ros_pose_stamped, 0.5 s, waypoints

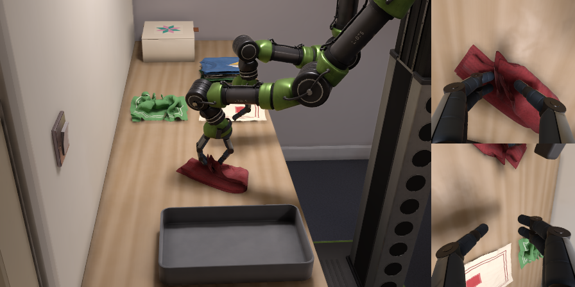R 454 -169 123, 51 1 -86, 86 0 51, 50, tips 0 -34 146, 12 33 146, -12 33 146. L 516 4 40, 14 0 -99, -99 0 -14, 34, tips 0 27 145, 12 -23 147, -12 -24 147. Base. Camera 612 1371 914, -7 -86 -51, -100 7 1
right_pose: {position: {x: 0.4539, y: -0.1692, z: 0.1231}, orientation: {x: 0.681, y: 0.683, z: 0.191, w: 0.182}}
right_gripper: {position: 0.0503}
right_thumb: {thumb_x: 0.0000, thumb_y: -0.0343, thumb_z: 0.1457}
right_index: {index_x: 0.0115, index_y: 0.0330, index_z: 0.1463}
right_middle: {middle_x: -0.0115, middle_y: 0.0331, middle_z: 0.1464}
left_pose: {position: {x: 0.5164, y: 0.0039, z: 0.0402}, orientation: {x: -0.707, y: 0.704, z: -0.049, w: 0.050}}
left_gripper: {position: 0.0337}
left_thumb: {thumb_x: 0.0000, thumb_y: 0.0272, thumb_z: 0.1452}
left_index: {index_x: 0.0115, index_y: -0.0234, index_z: 0.1465}
left_middle: {middle_x: -0.0115, middle_y: -0.0239, middle_z: 0.1466}
base: {forward: 0.0000, left: 0.0000, turn_left: 0.000}

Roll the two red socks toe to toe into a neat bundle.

right_pose: {position: {x: 0.4539, y: -0.1689, z: 0.1231}, orientation: {x: 0.680, y: 0.684, z: 0.191, w: 0.182}}
right_gripper: {position: 0.0507}
right_thumb: {thumb_x: 0.0000, thumb_y: -0.0344, thumb_z: 0.1456}
right_index: {index_x: 0.0115, index_y: 0.0332, index_z: 0.1463}
right_middle: {middle_x: -0.0115, middle_y: 0.0333, middle_z: 0.1464}
left_pose: {position: {x: 0.5579, y: 0.0039, z: 0.0465}, orientation: {x: -0.707, y: 0.704, z: -0.049, w: 0.051}}
left_gripper: {position: 0.0504}
left_thumb: {thumb_x: 0.0000, thumb_y: 0.0351, thumb_z: 0.1459}
left_index: {index_x: 0.0115, index_y: -0.0333, index_z: 0.1465}
left_middle: {middle_x: -0.0115, middle_y: -0.0333, middle_z: 0.1460}
base: {forward: 0.0000, left: -0.0001, turn_left: 0.000}
